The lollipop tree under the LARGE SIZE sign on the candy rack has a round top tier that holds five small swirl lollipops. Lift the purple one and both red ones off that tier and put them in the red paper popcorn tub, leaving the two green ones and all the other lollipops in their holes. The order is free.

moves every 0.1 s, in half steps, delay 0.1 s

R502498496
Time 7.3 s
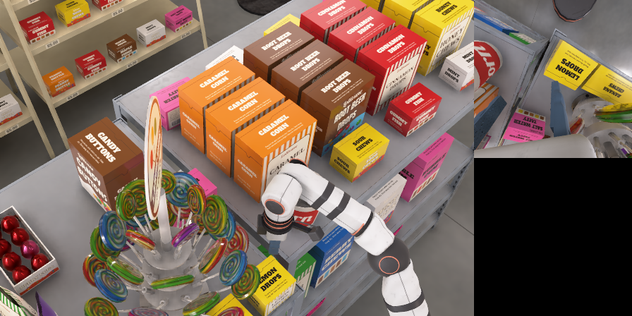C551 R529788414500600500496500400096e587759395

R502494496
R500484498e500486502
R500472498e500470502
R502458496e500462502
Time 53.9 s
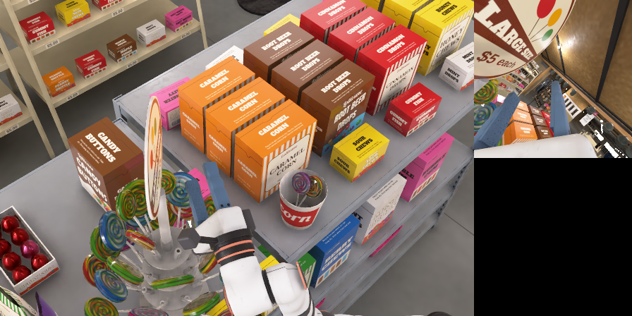C551 R493683395469467589542411482067e547758352

R499506492491494505500
R497510490489490507500
R497516488485486508500
R496520485479482510500
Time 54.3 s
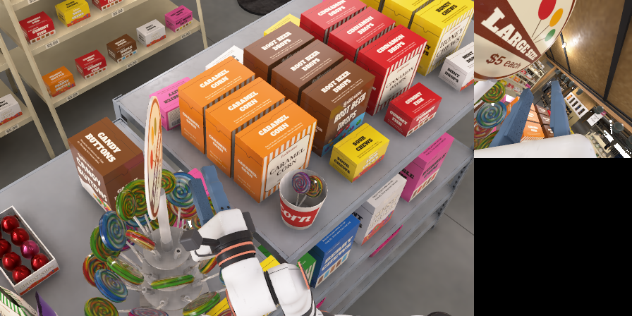C551 R492686393464474590547412493031e547758351

R494522483476480511500
R492522481476480513500
R492524481474480513500
R490524481474478513500
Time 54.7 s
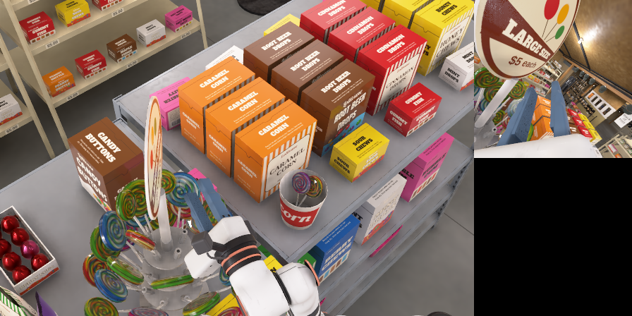C551 R489691390454485587554417515031e547759351

R490522481476478513500
R490522481476480513500
R489522478476480513500
R489522478476480515500
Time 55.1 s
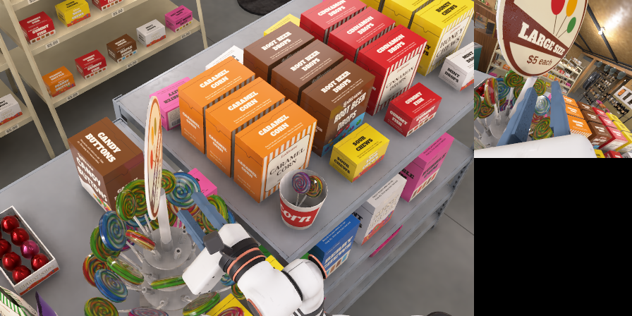C551 R487696386441496580557428539031e547760352

R489524478474480515500
R487524478474480513500
R485524478476482513500
R485526478476482513500
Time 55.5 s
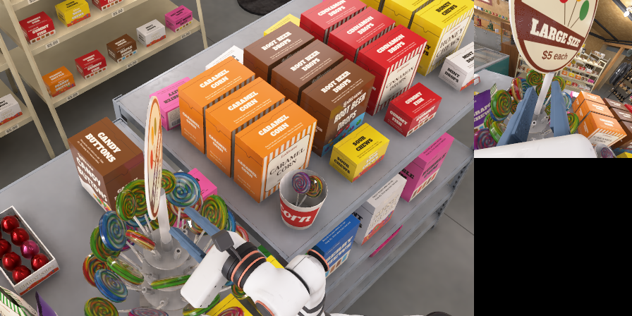C551 R482703382428505569557446562031e546763355

R485526476474480513500
R483532476474480513500
R485536476475482509500
R485540476479486504500
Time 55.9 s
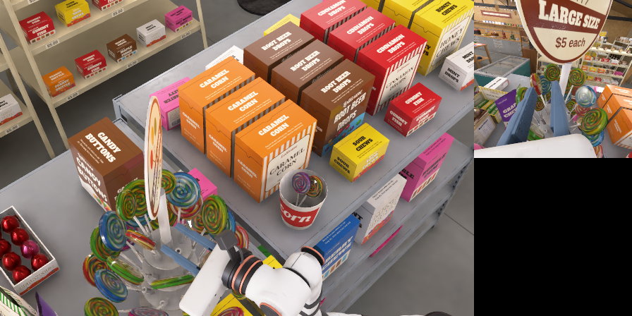C551 R478710377418510556550466579031e545768357

R485540478486488500500
R492524485
R499508494
hold
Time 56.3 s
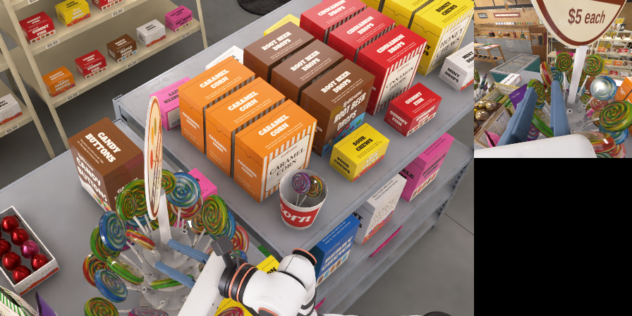C551 R476716375415513551546471584031e544772358

hold
R487500506
R472500517
R463502524
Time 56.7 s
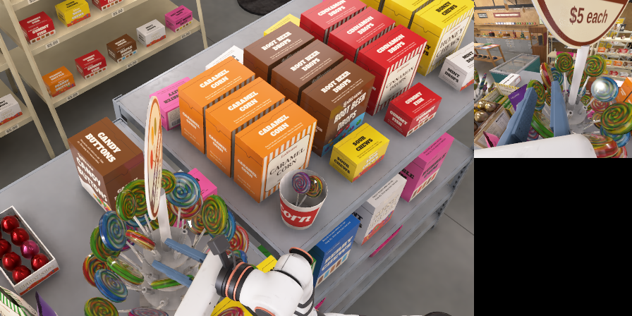C551 R472716377415514552546471584031e544771359

R461504525500498500500
R467504520
R476500511
R484500500
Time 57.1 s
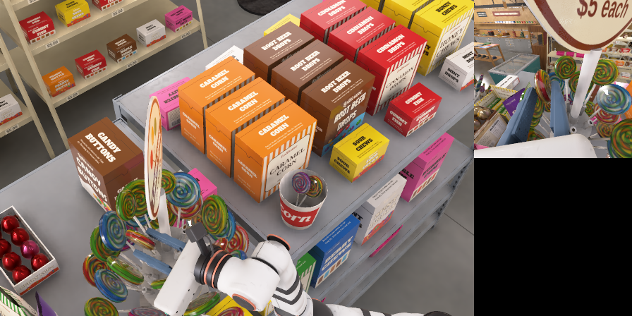C551 R464717382415514551546471584031e545768363

R489502493
hold
R500500496
hold
